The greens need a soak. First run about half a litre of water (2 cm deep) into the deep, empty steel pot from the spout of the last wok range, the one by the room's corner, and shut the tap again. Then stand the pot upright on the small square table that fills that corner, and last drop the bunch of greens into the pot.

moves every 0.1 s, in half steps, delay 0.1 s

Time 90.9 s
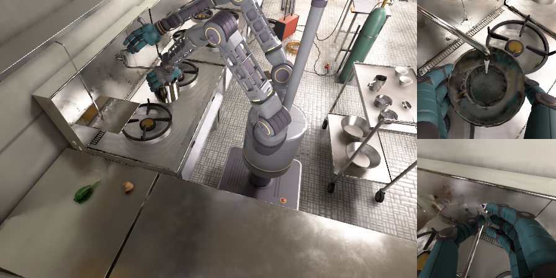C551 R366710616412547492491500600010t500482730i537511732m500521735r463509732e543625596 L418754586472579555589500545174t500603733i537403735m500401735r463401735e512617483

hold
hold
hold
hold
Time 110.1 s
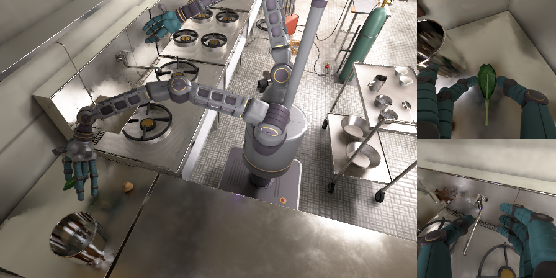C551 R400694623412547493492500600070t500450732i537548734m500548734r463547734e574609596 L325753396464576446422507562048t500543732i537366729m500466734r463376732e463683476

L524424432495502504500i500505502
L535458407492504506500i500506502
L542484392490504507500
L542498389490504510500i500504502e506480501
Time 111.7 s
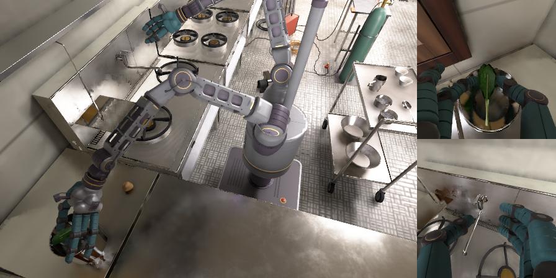C551 R400694623412547493492500600070t500450732i537548734m500548734r463547734e574609596 L348747327449559438427508568048t500543732i537376733m500466734r463376732e469658455

R504496502 L504532502
hold
L502498503
hold
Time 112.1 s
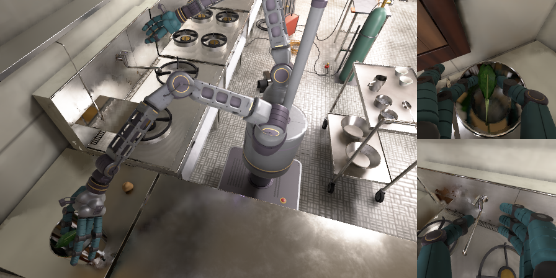C551 R400694623412547493492500600070t500450732i537548734m500548734r463547734e574609596 L349755327449559437426508567048t500543732i537376733m500466734r463376732e467662454

hold
hold
hold
L502494503
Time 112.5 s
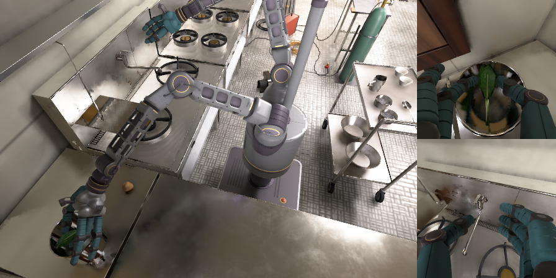C551 R400694623412547493492500600070t500450732i537548734m500548734r463547734e574609596 L349755327449559437427508567048t500543732i537376733m500466734r463376732e467662454

L504494505
hold
hold
L501494502
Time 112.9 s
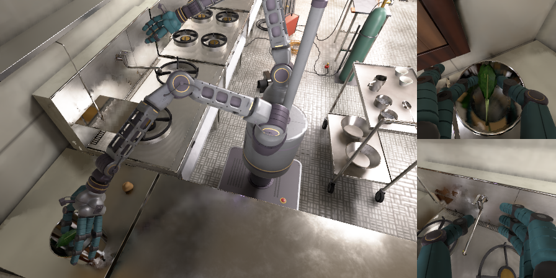C551 R400694623412547493492500600070t500450732i537548734m500548734r463547734e574609596 L349755328449559437427508567048t500543732i537376733m500466734r463376732e467662454

hold
Lt500494499m500507499
Lt500498500m500502500
Lt500501500m500499500
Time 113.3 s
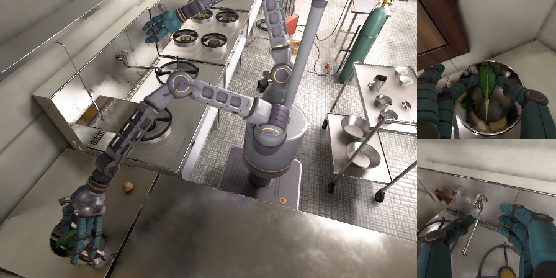C551 R400694623412547493492500600070t500450732i537548734m500548734r463547734e574609596 L348755328449559437427508567049t500542732i537376733m500465735r463376732e467662455

Lt500502500
Lt500502500m500499499
Lt500503500m500498500
Lt500506500i500493497m500493500r500493497
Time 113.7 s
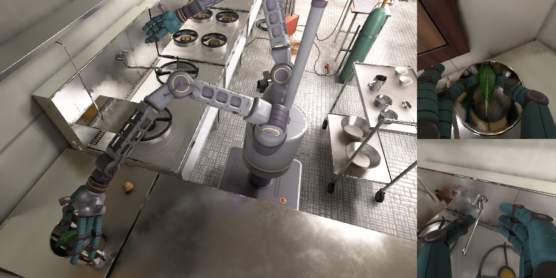C551 R400694623412547493492500600070t500450732i537548734m500548734r463547734e574609596 L348755328449559437427508567053t500545732i537376733m500464735r463376732e467662455

Lt500511500i500478488m500486500r500478488
Lt500514500i500470482m500483500r500474484
Lt500509500i500474483r500475484
Lt500504500i500482486r500482487
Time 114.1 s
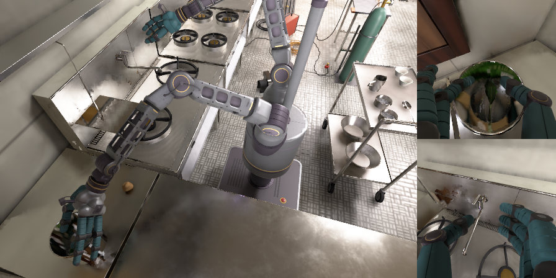C551 R400694623412547493492500600070t500450732i537548734m500548734r463547734e574609596 L348754328449559437427508567075t500554732i537356722m500451735r463358723e467662455

Li500490491r500487490
L503492500i500494494
L503478500i500496497r500496496
L503458500r500498498
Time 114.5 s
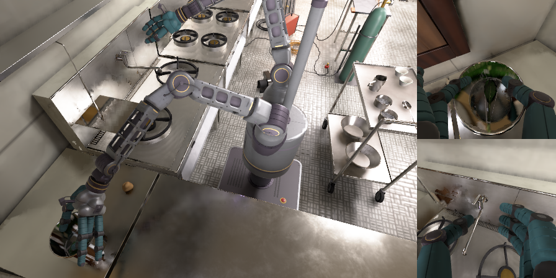C551 R400694623412547493492500600070t500450732i537548734m500548734r463547734e574609596 L348754328449559437427508567085t500558732i537338708m500445734r463338709e467662455

L506436505
L511422512
L518416521
L524418529
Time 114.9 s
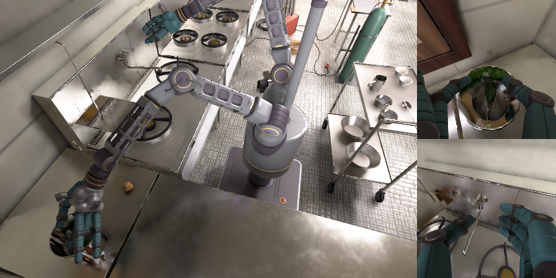C551 R400694623412547493492500600070t500450732i537548734m500548734r463547734e574609596 L349744329449559438427508568085t500558732i537336707m500445734r463336707e470656456

L529424533
L528430531
L523444525
L516458518
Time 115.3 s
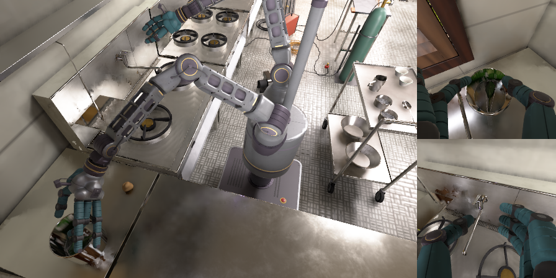C551 R400694623412547493492500600070t500450732i537548734m500548734r463547734e574609596 L355728335448559438427507568085t500558732i537336707m500445734r463336707e478645464

L510478510
hold
hold
hold
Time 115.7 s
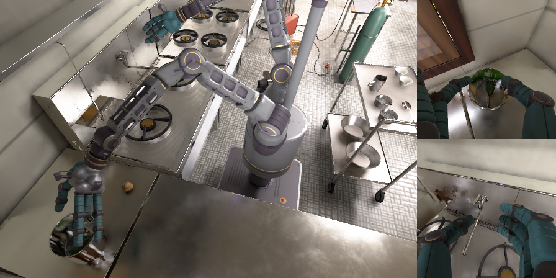C551 R400694623412547493492500600070t500450732i537548734m500548734r463547734e574609596 L356724337449559438427508567085t500558732i537336707m500445734r463336707e479644466

hold
hold
hold
hold
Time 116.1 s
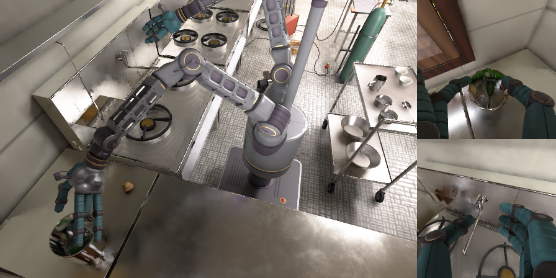C551 R400694623412547493492500600070t500450732i537548734m500548734r463547734e574609596 L356724337449559437426508567085t500558732i537336707m500445734r463336707e479644466

hold
hold
hold
hold
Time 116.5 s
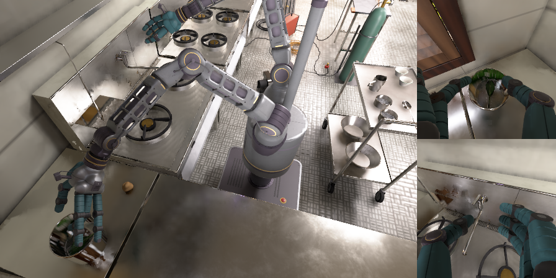C551 R400694623412547493492500600070t500450732i537548734m500548734r463547734e574609596 L356724337449559437426508567085t500558732i537336707m500445734r463336707e479644466

hold
hold
hold
hold
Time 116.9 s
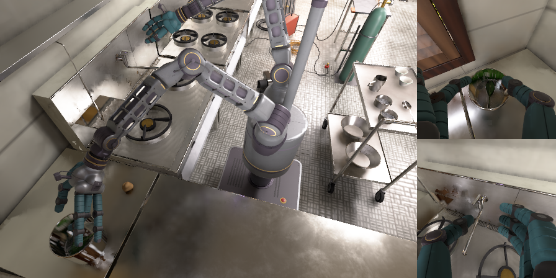C551 R400694623412547493492500600070t500450732i537548734m500548734r463547734e574609596 L356724337449559437426508567085t500558732i537336707m500445734r463336707e479644466

hold
hold
hold
hold
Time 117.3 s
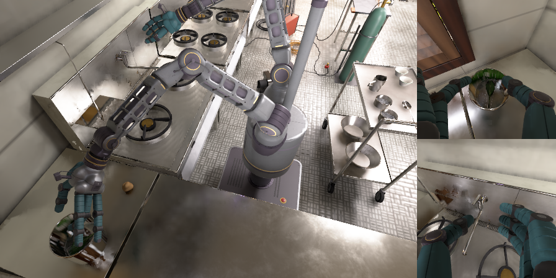C551 R400694623412547493492500600070t500450732i537548734m500548734r463547734e574609596 L356724337449559437426508567085t500558732i537336707m500445734r463336707e479644466

hold
hold
hold
hold
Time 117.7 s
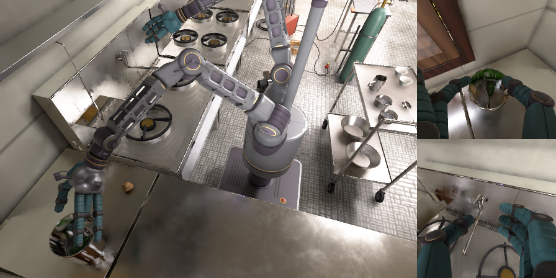C551 R400694623412547493492500600070t500450732i537548734m500548734r463547734e574609596 L356724337449559437426508567085t500558732i537336707m500445734r463336707e479644466

hold
hold
hold
hold
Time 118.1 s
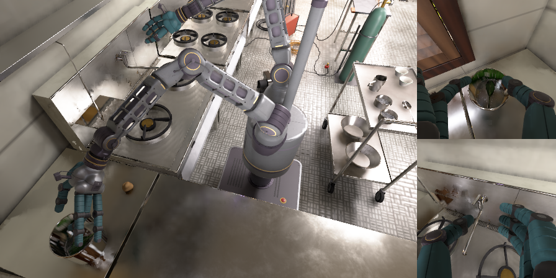C551 R400694623412547493492500600070t500450732i537548734m500548734r463547734e574609596 L356724337449559437426508567085t500558732i537336707m500445734r463336707e479644466

hold
hold
hold
hold
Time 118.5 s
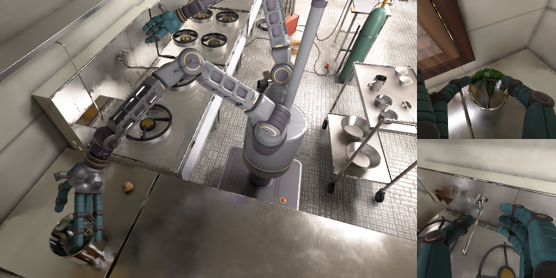C551 R400694623412547493492500600070t500450732i537548734m500548734r463547734e574609596 L356724337449559437426508567085t500558732i537336707m500445734r463336707e479644466

hold
hold
hold
hold
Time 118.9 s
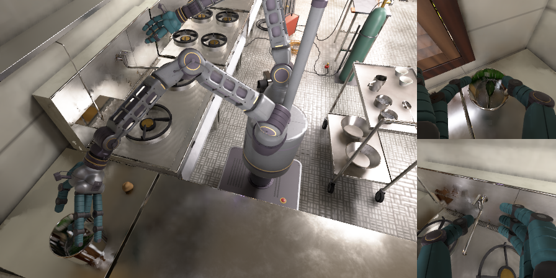C551 R400694623412547493492500600070t500450732i537548734m500548734r463547734e574609596 L356724337449559437426508567085t500558732i537336707m500445734r463336707e479644466

hold
hold
hold
hold
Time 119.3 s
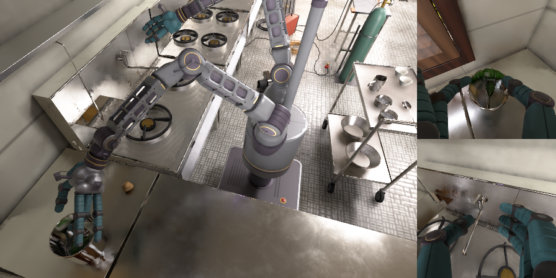C551 R400694623412547493492500600070t500450732i537548734m500548734r463547734e574609596 L356724337449559437426508567085t500558732i537336707m500445734r463336707e479644466

hold
hold
hold
hold
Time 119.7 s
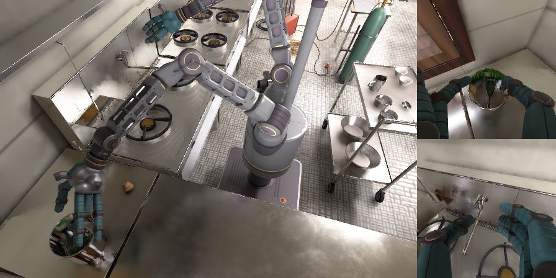C551 R400694623412547493492500600070t500450732i537548734m500548734r463547734e574609596 L356724337449559437426508567085t500558732i537336707m500445734r463336707e479644466

hold
hold
hold
hold
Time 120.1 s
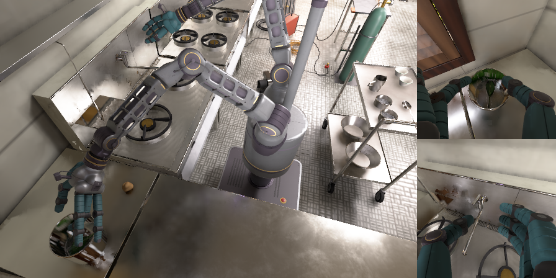C551 R400694623412547493492500600070t500450732i537548734m500548734r463547734e574609596 L356724337449559437426508567085t500558732i537336707m500445734r463336707e479644466

hold
hold
hold
hold
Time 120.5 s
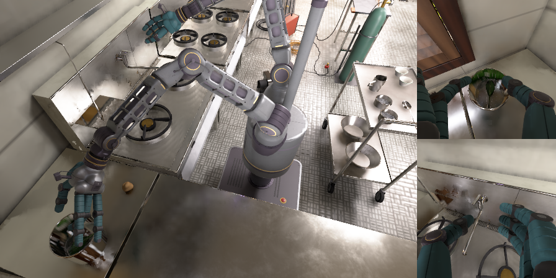C551 R400694623412547493492500600070t500450732i537548734m500548734r463547734e574609596 L356724337449559437426508567085t500558732i537336707m500445734r463336707e479644466

hold
hold
hold
hold
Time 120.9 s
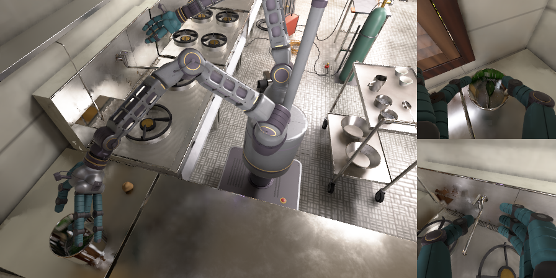C551 R400694623412547493492500600070t500450732i537548734m500548734r463547734e574609596 L356724337449559437426508567085t500558732i537336707m500445734r463336707e479644466

hold
hold
hold
hold
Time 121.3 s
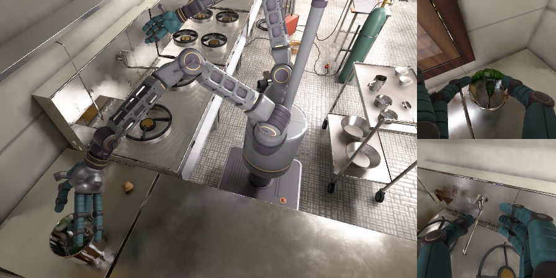C551 R400694623412547493492500600070t500450732i537548734m500548734r463547734e574609596 L356724337449559437426508567085t500558732i537336707m500445734r463336707e479644466

hold
hold
hold
hold
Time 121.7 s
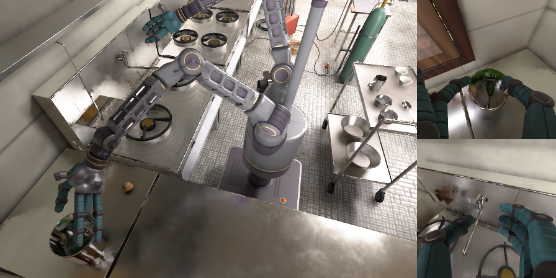C551 R400694623412547493492500600070t500450732i537548734m500548734r463547734e574609596 L356724337449559437426508567085t500558732i537336707m500445734r463336707e479644466

hold
hold
hold
hold
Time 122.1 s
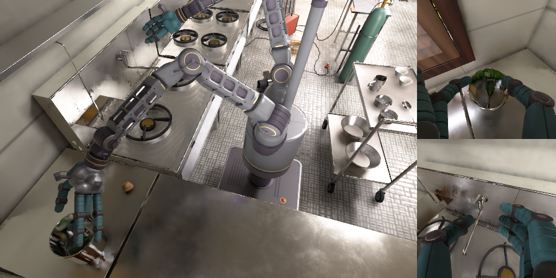C551 R400694623412547493492500600070t500450732i537548734m500548734r463547734e574609596 L356724337449559437426508567085t500558732i537336707m500445734r463336707e479644466

hold
hold
hold
hold
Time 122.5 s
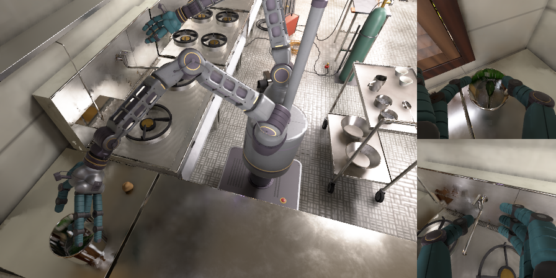C551 R400694623412547493492500600070t500450732i537548734m500548734r463547734e574609596 L356724337449559437426508567085t500558732i537336707m500445734r463336707e479644466

hold
hold
hold
hold
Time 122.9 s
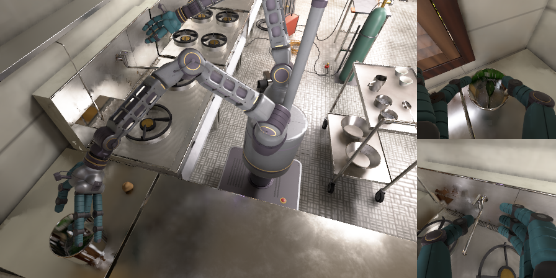C551 R400694623412547493492500600070t500450732i537548734m500548734r463547734e574609596 L356724337449559437426508567085t500558732i537336707m500445734r463336707e479644466

hold
hold
hold
hold
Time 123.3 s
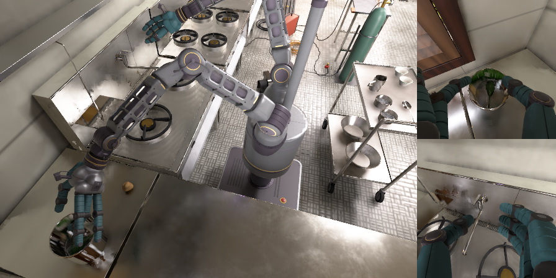C551 R400694623412547493492500600070t500450732i537548734m500548734r463547734e574609596 L356724337449559437426508567085t500558732i537336707m500445734r463336707e479644466

hold
hold
hold
hold
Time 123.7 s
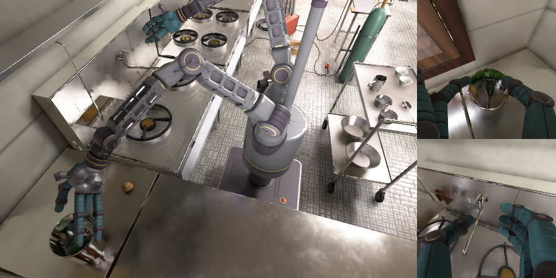C551 R400694623412547493492500600070t500450732i537548734m500548734r463547734e574609596 L356724337449559437426508567085t500558732i537336707m500445734r463336707e479644466

hold
hold
hold
hold
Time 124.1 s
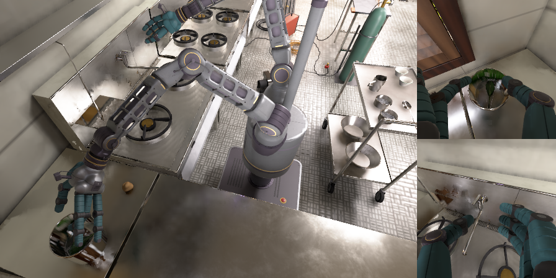C551 R400694623412547493492500600070t500450732i537548734m500548734r463547734e574609596 L356724337449559437426508567085t500558732i537336707m500445734r463336707e479644466

hold
hold
hold
hold
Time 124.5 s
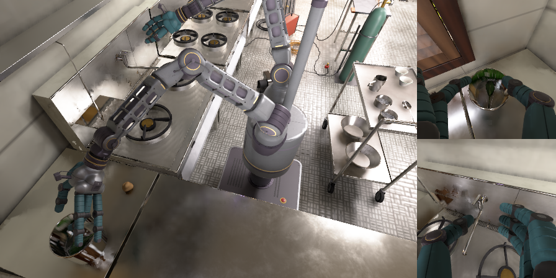C551 R400694623412547493492500600070t500450732i537548734m500548734r463547734e574609596 L356724337449559437426508567085t500558732i537336707m500445734r463336707e479644466

hold
hold
hold
hold
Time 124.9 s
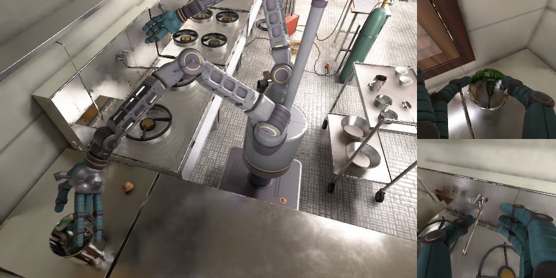C551 R400694623412547493492500600070t500450732i537548734m500548734r463547734e574609596 L356724337449559437426508567085t500558732i537336707m500445734r463336707e479644466

hold
hold
hold
hold
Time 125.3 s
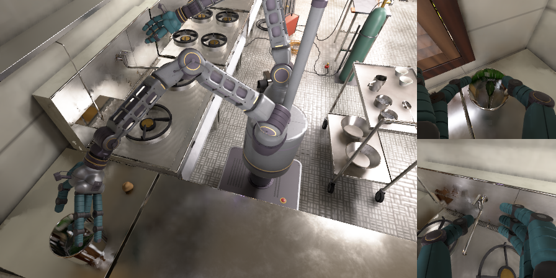C551 R400694623412547493492500600070t500450732i537548734m500548734r463547734e574609596 L356724337449559437426508567085t500558732i537336707m500445734r463336707e479644466

done
